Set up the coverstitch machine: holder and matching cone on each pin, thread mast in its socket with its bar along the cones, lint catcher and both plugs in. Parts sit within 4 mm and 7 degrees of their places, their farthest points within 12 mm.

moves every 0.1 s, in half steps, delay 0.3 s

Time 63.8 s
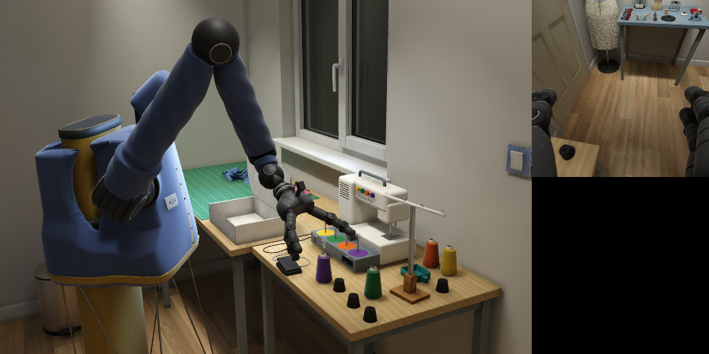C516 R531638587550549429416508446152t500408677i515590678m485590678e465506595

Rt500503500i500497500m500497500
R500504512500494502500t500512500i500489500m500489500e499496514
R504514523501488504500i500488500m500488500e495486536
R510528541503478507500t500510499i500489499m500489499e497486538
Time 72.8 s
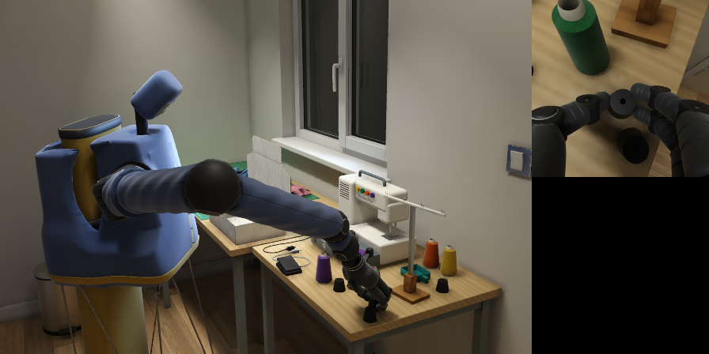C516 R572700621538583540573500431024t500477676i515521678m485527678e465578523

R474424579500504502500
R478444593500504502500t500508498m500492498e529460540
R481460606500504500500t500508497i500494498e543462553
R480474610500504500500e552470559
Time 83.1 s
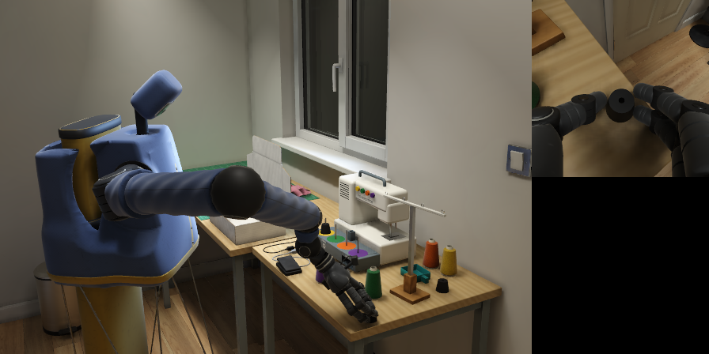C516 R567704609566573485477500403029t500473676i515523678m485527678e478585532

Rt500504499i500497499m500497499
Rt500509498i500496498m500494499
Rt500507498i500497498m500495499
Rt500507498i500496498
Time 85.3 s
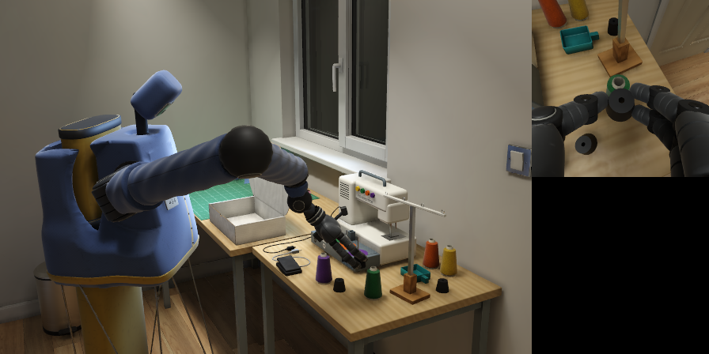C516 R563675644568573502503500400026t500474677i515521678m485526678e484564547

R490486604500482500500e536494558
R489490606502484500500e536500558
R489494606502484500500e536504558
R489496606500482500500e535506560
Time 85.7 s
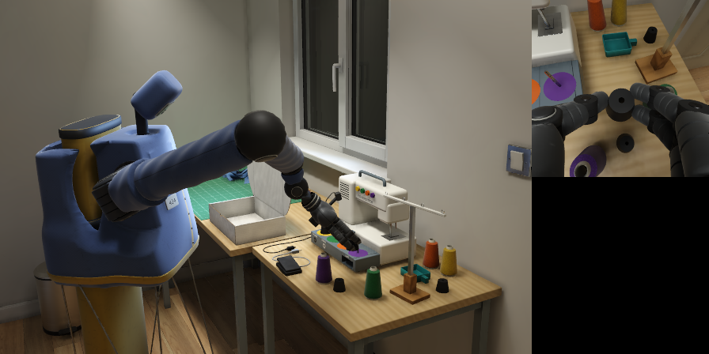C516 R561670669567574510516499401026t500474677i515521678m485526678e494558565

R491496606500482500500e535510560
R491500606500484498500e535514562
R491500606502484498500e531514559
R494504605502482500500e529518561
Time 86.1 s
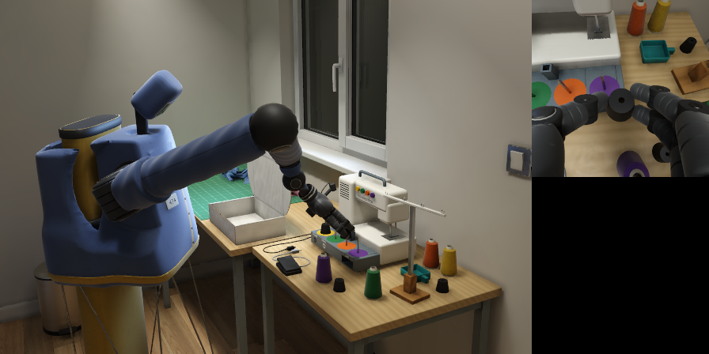C516 R559669692565574518528499404026t500474677i515521678m485526678e502558580

R494504605500482500500t500507498m500494498
R493506600500484500500t500508498m500493498
R494504593502486500500t500508497i500494498
R497504569502490498500t500509497
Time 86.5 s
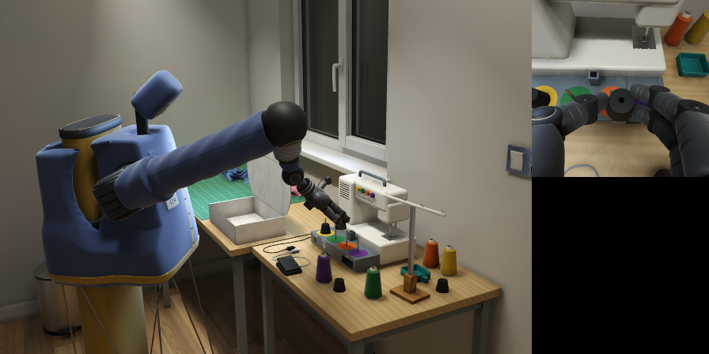C516 R557670714562574526540500408026t500474677i515521678m485526678e508560595

R496502542500492498500
R498498520
hold
hold
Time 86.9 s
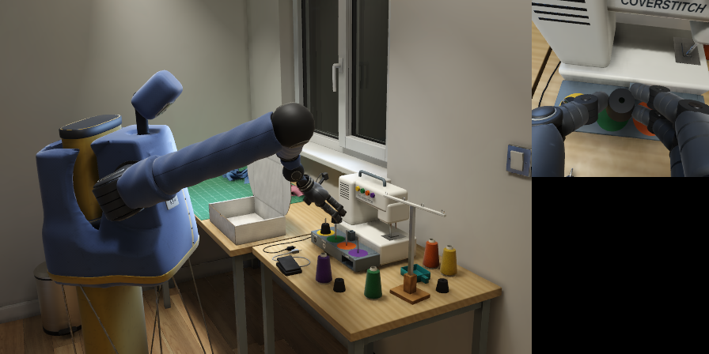C516 R557671731560574532547500412026t500475676i515521678m485525678e512563605

hold
R497508504497498504500
R497516504497498506500
R497520504497498504500
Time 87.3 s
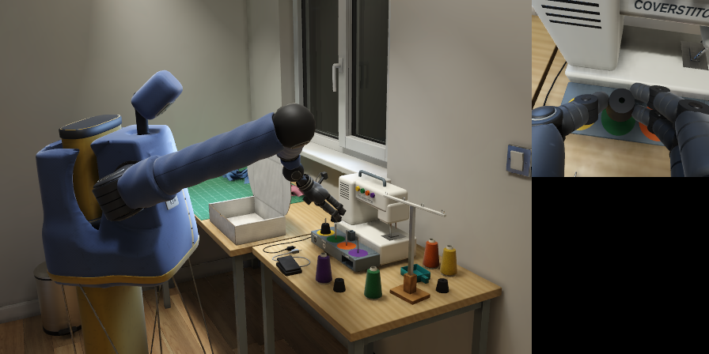C516 R556671733560573533548500413026t500475676i515521678m485525678e512563605

R498524502
R498536502e510524510
R498546502
R498552502
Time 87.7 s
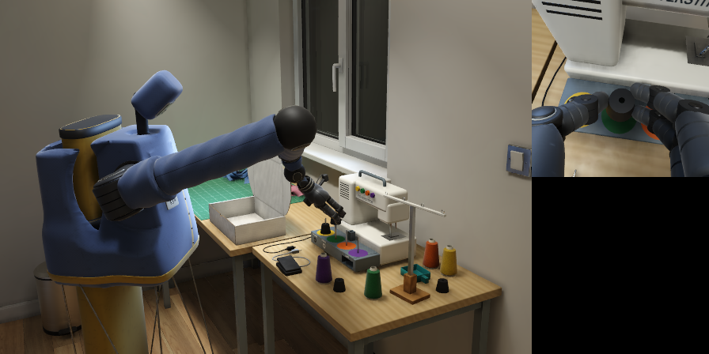C516 R556675733557576532550499413026t500475676i515521678m485525678e514565606

R498550502
R498540502
R497524504m500492497
R497510504
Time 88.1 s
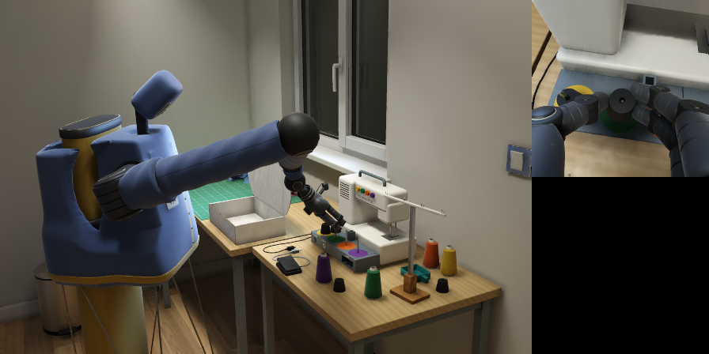C516 R556685733557576532550499413026t500475676i515521678m485526678e516572608

hold
hold
hold
Rt500504499i500497499m500496499
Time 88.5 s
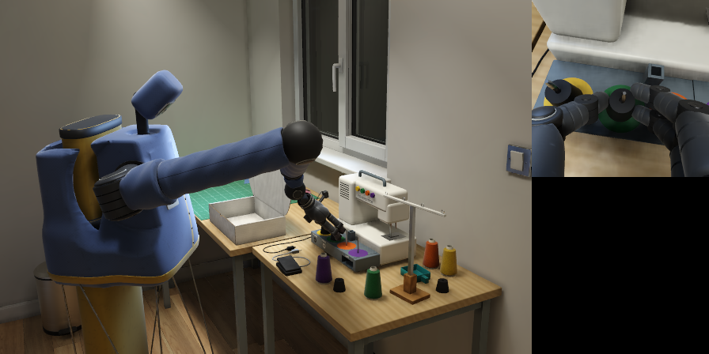C516 R556690733557575532550499413026t500475676i515521678m485526678e517575608

Rt500499500i500499500m500500501
Rt500498500i500501500m500501500
Rt500497500i500503500m500503500
Rt500496500i500504500m500504500
Rt500494500i500510500m500507500
Rt500495500
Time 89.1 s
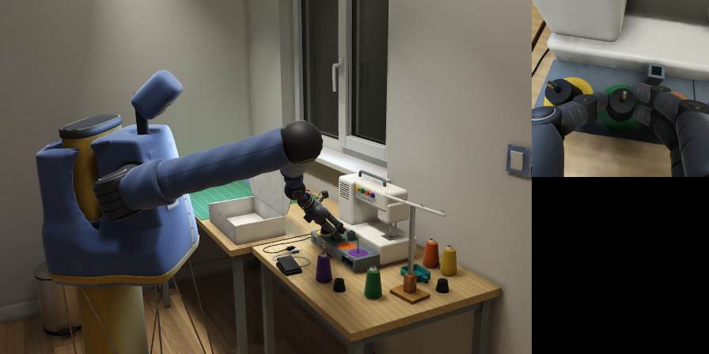C516 R556690733557576532550499413030t500473676i515523678m485528678e517575608

Rt500496500m500503500
Rm500499500
Rm500499500
hold
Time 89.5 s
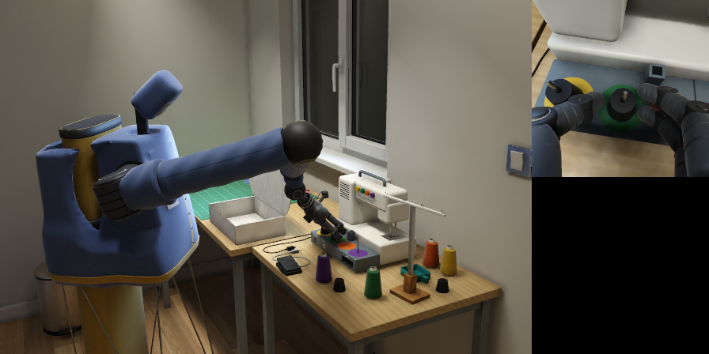C516 R556690733557576532550499413043t500467676i515532679m485534678e517575608

hold
R491486496t500494500i500506500m500506500
R480472490500504502500
R466452475498512508500
R461442462497522514500
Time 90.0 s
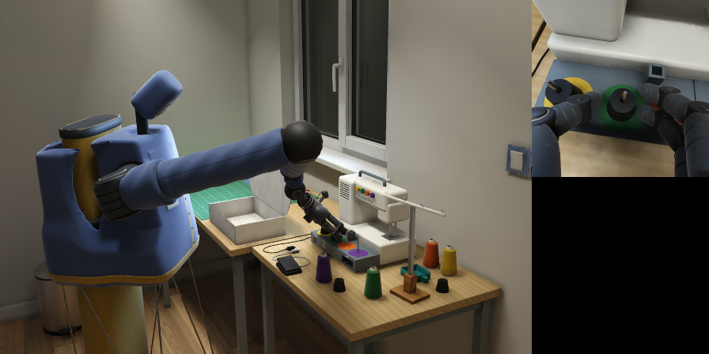C516 R555689733557576532550499413046t500465677i515534679m485534678e517574607

R474452436499530518500e475444481
R493474413498532520500e476462459
R512494398498534520500
R521506394496534522500
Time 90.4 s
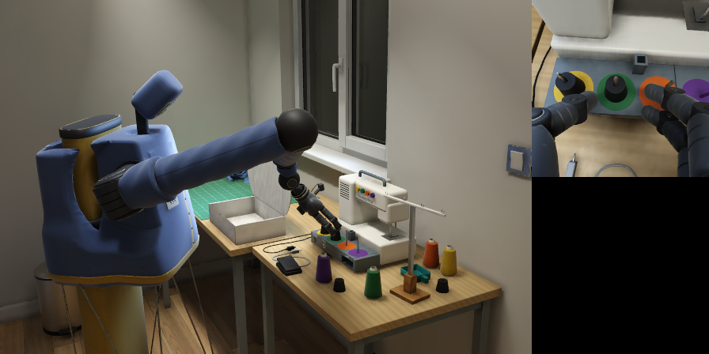C516 R549679723555580524537503407056t500460677i515539679m485539678e513563605

R524514397496534522500
R524516399498534520500
R518516398498534520500
R514516397496534520500e484512446
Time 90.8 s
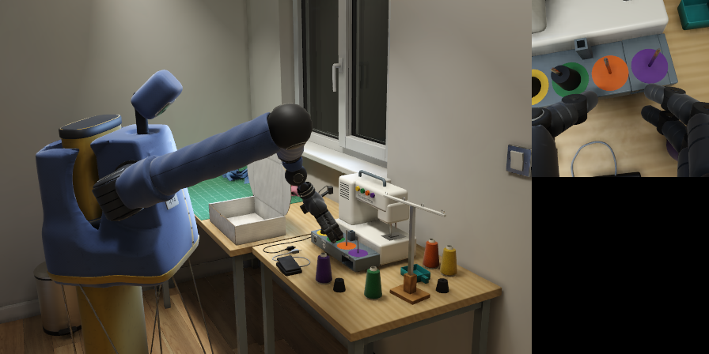C516 R552680701546588511513505401056t500460676i515539679m485539678e509562593

R502518396496534522500e481508449
R489520400496532522500e482510448
R478520406498530520500e481514449
R473522417497528518500e480498457
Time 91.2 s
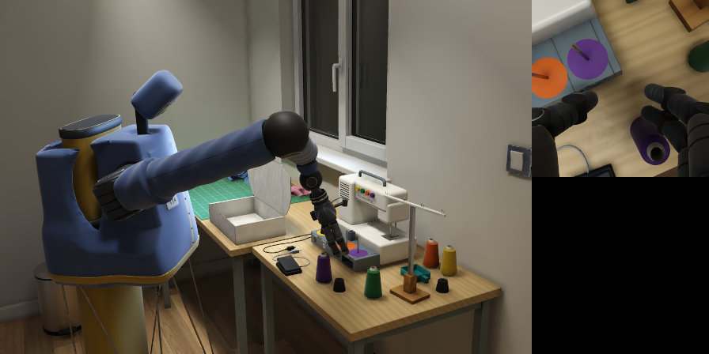C516 R555685678534594500487504401056t500460676i515539679m485539678e505564580

R477516439497522514500e481476484
R485506462498514508500e487478495
R491502484
R496500497500502502500
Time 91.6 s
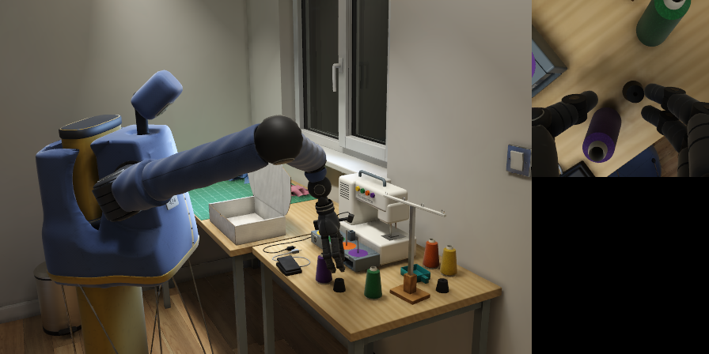C516 R551689660521598494468501405056t500460676i515539679m485539678e500563572

R500498502
hold
R499498504498500500500t500504500i500495500m500495500
R499508504t500505500i500494500
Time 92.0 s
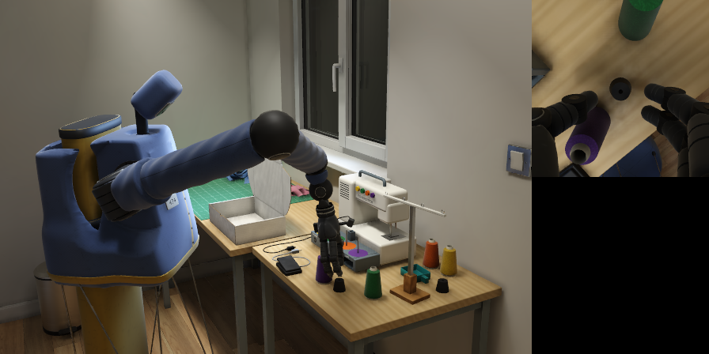C516 R550690658519598493465500406056t500460676i515539679m485539678e499561571

R502522502t500505500m500495500
R502532500t500505500i500494500m500495500
R502536500500500498500t500505500i500494500m500495500
R502536502t500505500i500494500m500495500
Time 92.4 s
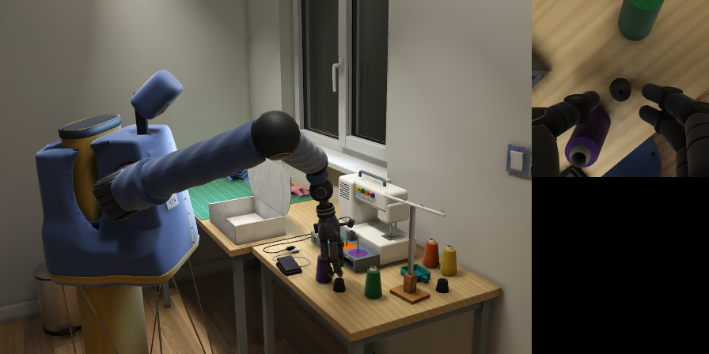C516 R550692658519598492465499406047t500465677i515534679m485534678e501563572

R502532500t500505500i500494500m500495500
R502526500t500505500i500494500m500495500
R502520502t500505500i500494500m500495500
R500510502t500505500i500494500m500495500
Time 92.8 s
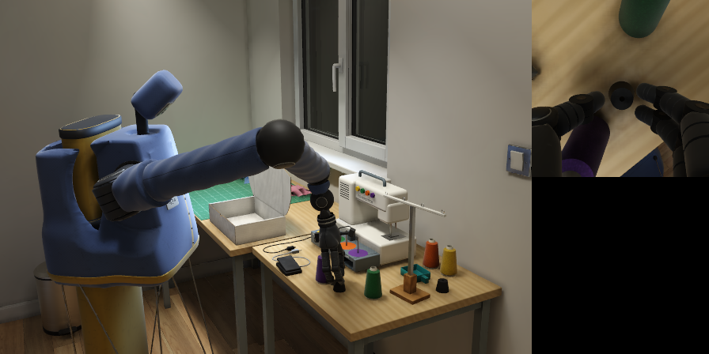C516 R551700658519598492465500406035t500470676i515527679m485529678e503568572

Rt500505500i500494500m500495500
Rt500501500i500498499m500499500
Rt500503499i500497498m500497499
R500498502t500507497i500495497m500495498
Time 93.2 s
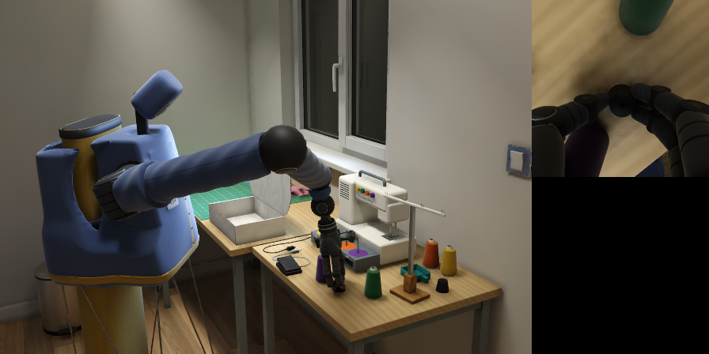C516 R551703657519598492465500406025t500475677i515522679m485524678e504571572

Rt500509497i500493498m500493498
hold
Rm500493498
hold
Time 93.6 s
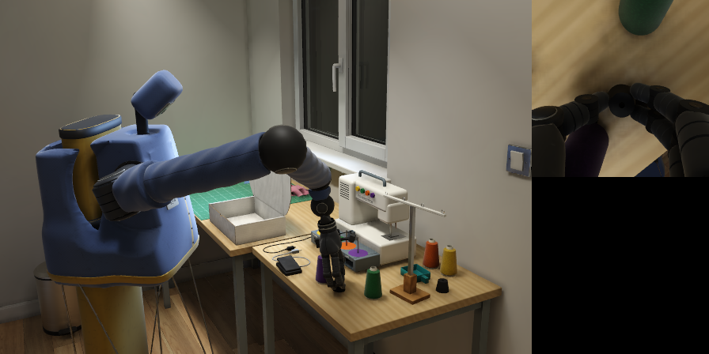C516 R551703657519598492465500406023t500476676i515521678m485523678e504571572

Rt500508497
R500496502
R500484502
R499468504498498500500
R500446512500494500500e487464504
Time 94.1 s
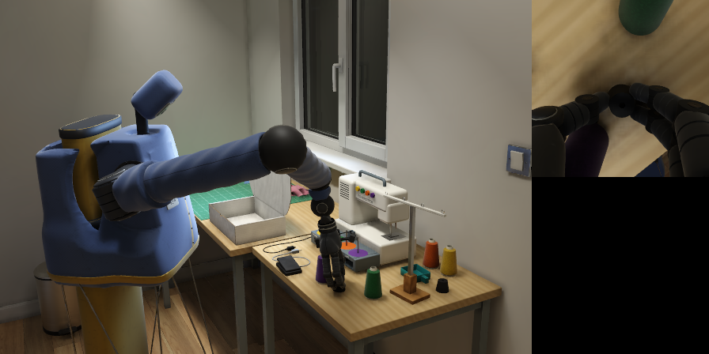C516 R551703657519598492465500406023t500476676i515520678m485523678e504571572

R504428523500490500500
R508420540500486500500
R513422558500484502500
R517426571500482502500
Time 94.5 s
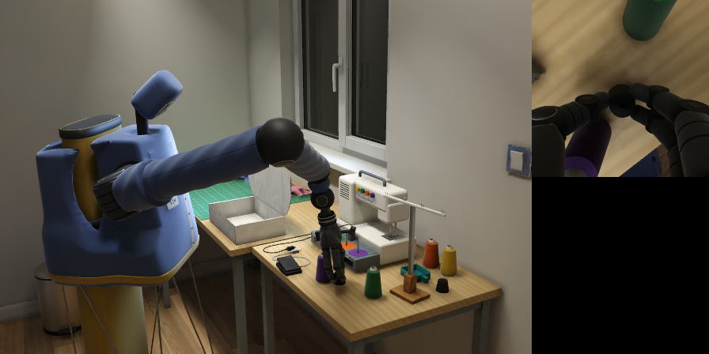C516 R552693660520598493469500405023t500476676i515520678m485523678e501563573

R516432576498482500500
R519438581500484500500e508466561
R520446585500484500500
R521456590500484500500
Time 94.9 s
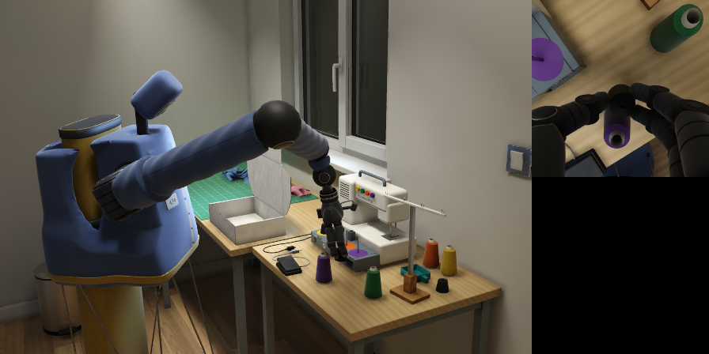C516 R555678673520598495481499402023t500476676i515520678m485523678e502554583

R520468594500484500500
R524484598500482500500
R524496598500482498500
R521508592500484498500e520512573
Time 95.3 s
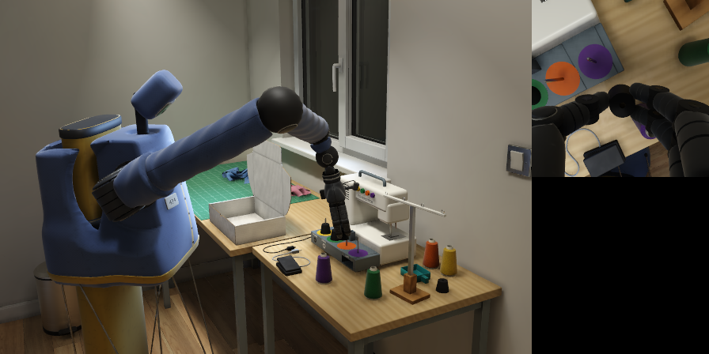C516 R559668692520598497492499400023t500476676i515520678m485523678e504549598

R518512583502486498500e518514567
R513512560502490498500
R507508536500494498500
R503502517
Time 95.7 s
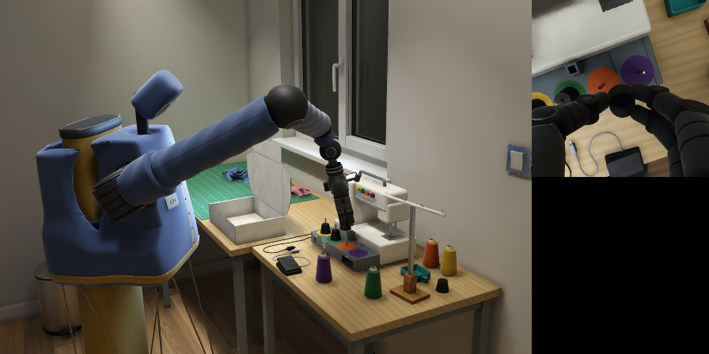C516 R564670712520598500505499400023t500476676i515520678m485523678e509551615

hold
hold
hold
R498508502500496502500
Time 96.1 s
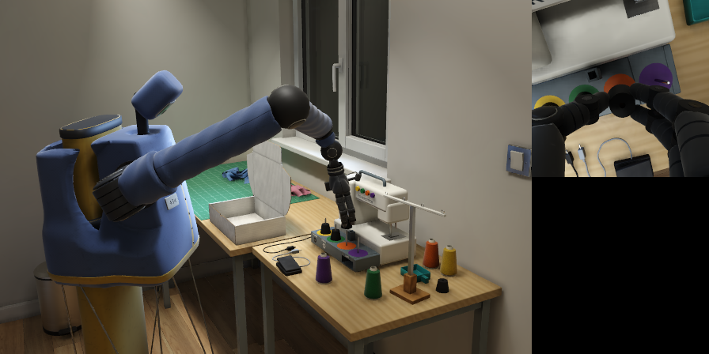C516 R565671716521598500507499400023t500476676i515520678m485523678e510552620

R500516502498494502500
R500520502
R498522502
R498534502
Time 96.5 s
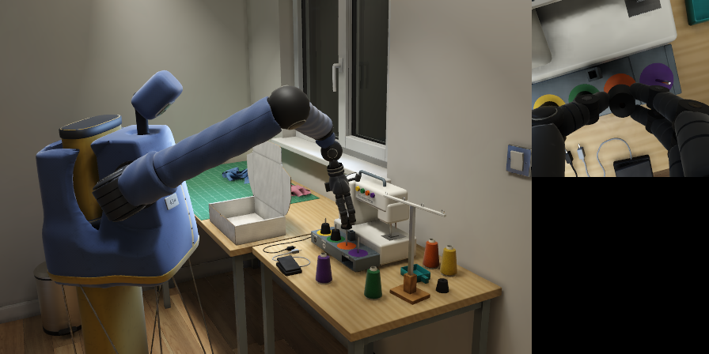C516 R565673716520598500510499400023t500476676i515520678m485523678e510553620

R498546502
R498552502
R500550502
R498536502
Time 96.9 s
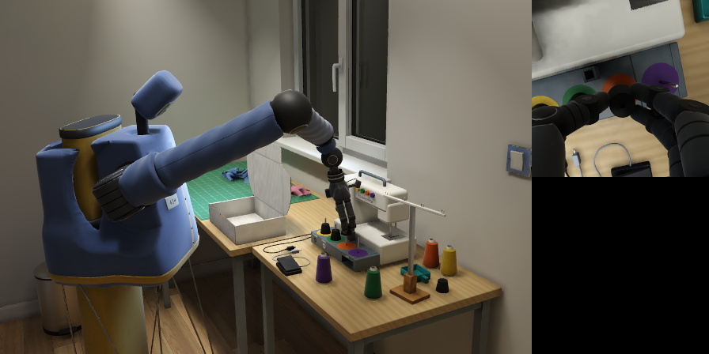C516 R565680716520598500510498401023t500476676i515520678m485523678e512557621

R498522502500500500500
hold
hold
hold
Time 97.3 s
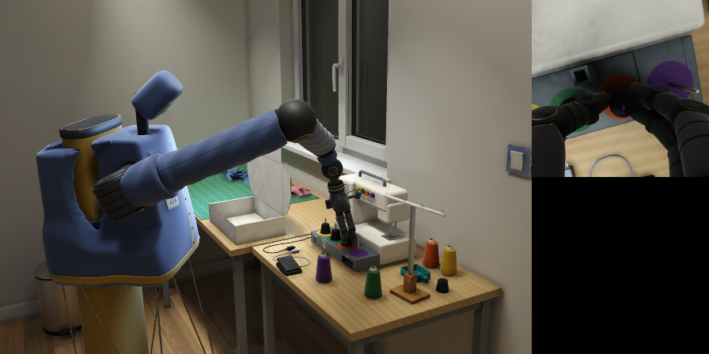C516 R565689716520598500510498400023t500476676i515520678m485523678e515563621

Rt500504499i500497499m500496499
Rt500501500i500499500m500499500
Rt500498500i500502500m500502500
Rt500497500i500503500m500503500
Rt500496500i500504500m500504500
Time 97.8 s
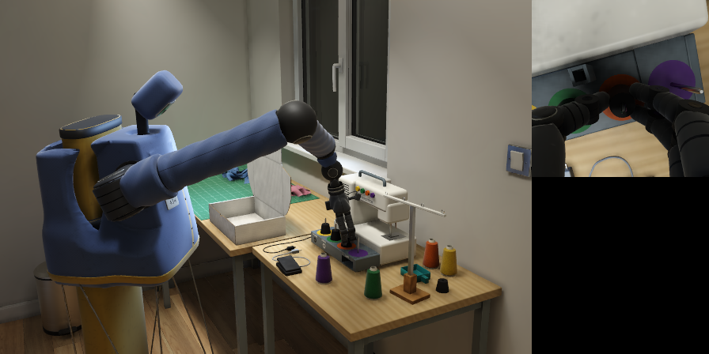C516 R565689716520598500510498400023t500476676i515520678m485523678e515563621

Rt500492500i500511500m500508500
hold
hold
hold
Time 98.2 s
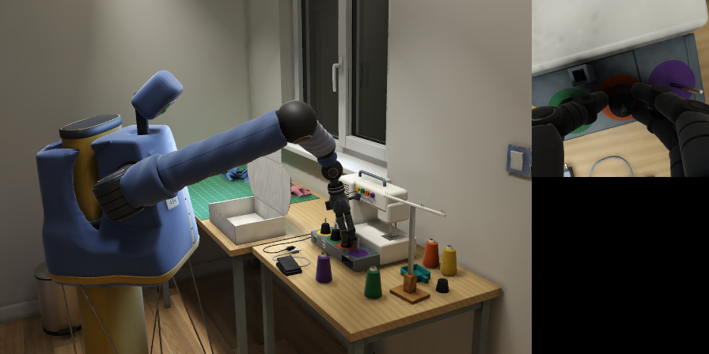C516 R565689716520598500510498400029t500473676i515523678m485526678e515563621

hold
hold
hold
R500484502t500494500i500506500m500506500
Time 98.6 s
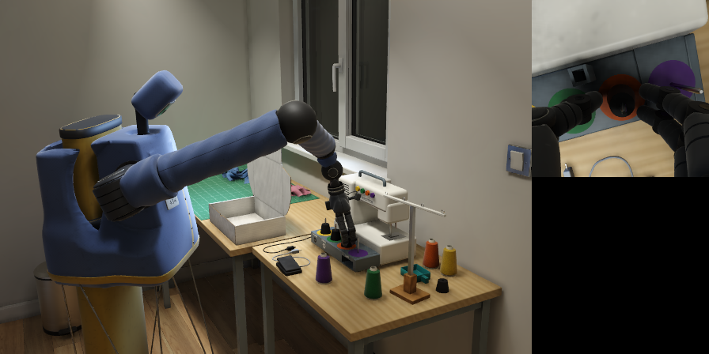C516 R565689716520598500510498400044t500466676i515533678m485533678e515563621

R498464498
R494438487503494496500
R490424467503488493500
R492432437506484491500e465454410
R497454412506484489500
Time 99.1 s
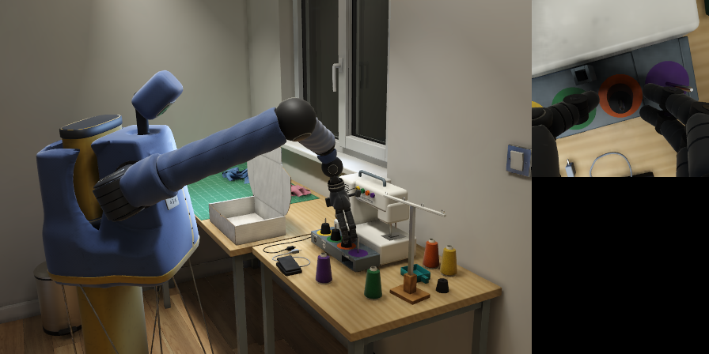C516 R565683715521598501511499401054t500461676i515538678m485538678e513559618

R510478396506484489500
R523494392506484489500
R533504394506482491500
R536508397506482491500
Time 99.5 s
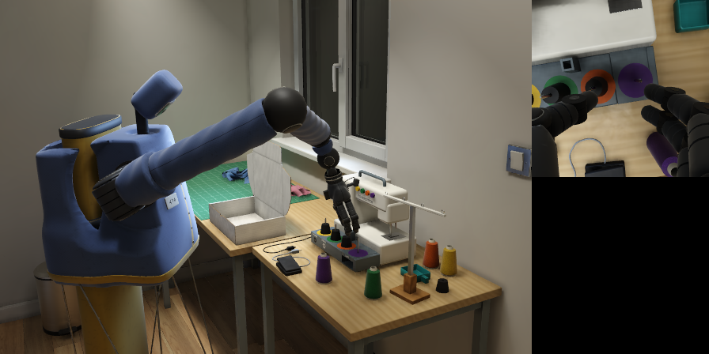C516 R565672698528596508523501403055t500460676i515538678m485539678e505552596

R536512399506484489500
R536514399508484489500e456536392
R538514397506484489500
R542514398506484489500
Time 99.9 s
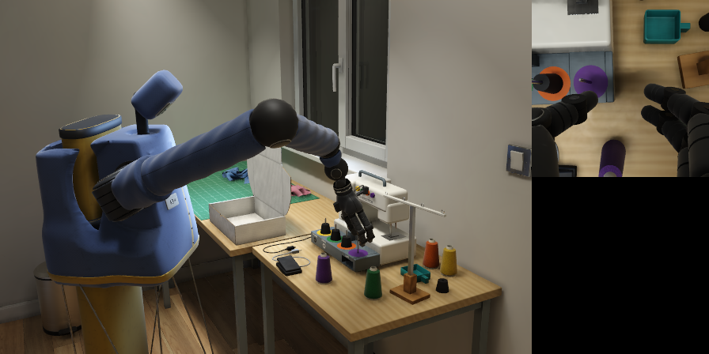C516 R573674676533593517536504407056t500460676i515539678m485539678e497557571

R544516401507484487500
R547516403507484487500
R553518406506484489500
R558518411506482489500e468544443
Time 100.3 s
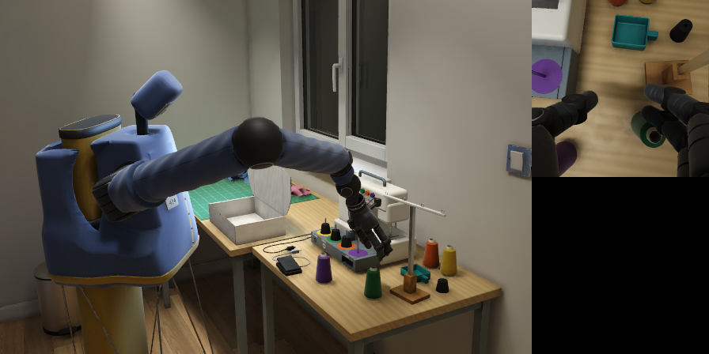C516 R583677654538589526547505412056t500460676i515539678m485539678e487565550

R567518417507482487500e478544457
R576516425507484487500e490546469
R585518439508484489500e507550487
R594518457506484489500e525550507
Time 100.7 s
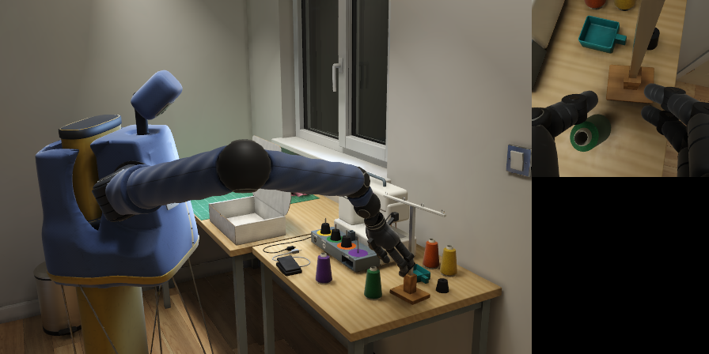C516 R596682634541584535559505419056t500460676i515539678m485539678e480574538

R601520483507484487500e543546529
R604518510507484487500e557530552
R594518539507484487500e566518570
R579516564507486487500e565516576
